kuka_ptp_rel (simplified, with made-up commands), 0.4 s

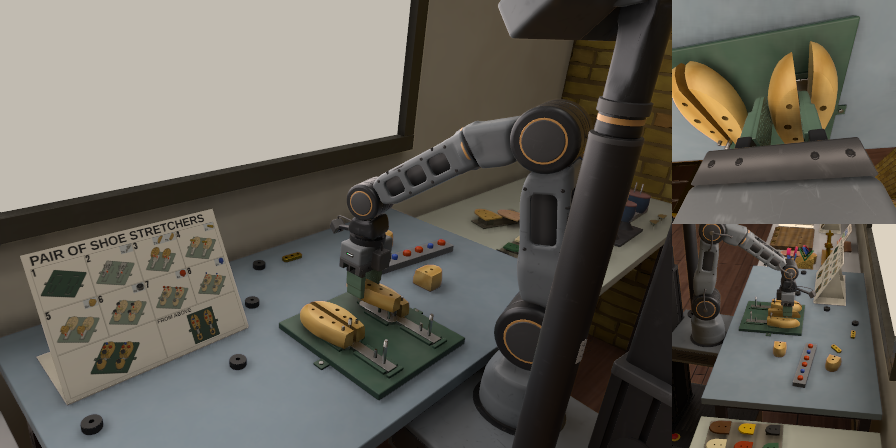R joints -18 1 126 0 53 10, 377 106 67, 0 0 -100, 15 -99 0, 35. Torso joints 327. Base. Camera -316 730 600, 72 -57 -40, -60 -80 5

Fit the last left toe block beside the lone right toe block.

PTP_REL {A1 0.20, A2 0.64, A3 0.66, A4 -0.04, A5 -1.41, A6 1.02}
GRIP(23.8)
